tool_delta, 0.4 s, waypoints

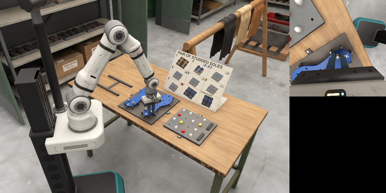R 40 986 1177, 1 100 0, -92 0 -40, 15. Base. Camera 1022, 0 59 80, 100 0 0

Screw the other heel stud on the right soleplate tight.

R500500500500499613485 B500500500
